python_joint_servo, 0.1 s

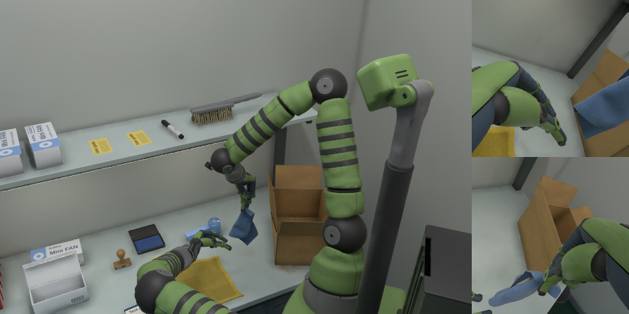R joints 30 13 27 129 -59 76 144, 406 -403 286, -8 7 -99, -35 -94 -4, 0, tips 16 35 146, 15 49 145, 6 36 68. L joints -11 91 30 71 -130 -30 117, 464 -375 120, -70 -57 -43, -61 79 -6, 9, tips 17 -25 147, 15 -62 144, 6 -34 82. Torso joints 532. Camera 14 813 1283, 28 -80 -53, -94 -34 1
right.servo_j([0.516, 0.221, 0.465, 2.245, -1.029, 1.319, 2.514])
right.gripper.move(0.000)
right.move_thumb(0.016, 0.035, 0.146)
right.move_index(0.015, 0.049, 0.145)
right.move_middle(0.006, 0.036, 0.068)
left.servo_j([-0.199, 1.588, 0.527, 1.246, -2.267, -0.518, 2.037])
left.gripper.move(0.009)
left.move_thumb(0.017, -0.025, 0.147)
left.move_index(0.015, -0.062, 0.144)
left.move_middle(0.006, -0.034, 0.082)
torso.move(0.532)

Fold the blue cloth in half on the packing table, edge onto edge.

right.move_thumb(0.015, 0.046, 0.145)
right.move_index(0.016, 0.038, 0.140)
right.move_middle(0.007, 0.036, 0.066)
left.servo_j([-0.210, 1.599, 0.560, 1.291, -2.237, -0.460, 1.992])
left.gripper.move(0.007)
left.move_thumb(0.016, -0.019, 0.145)
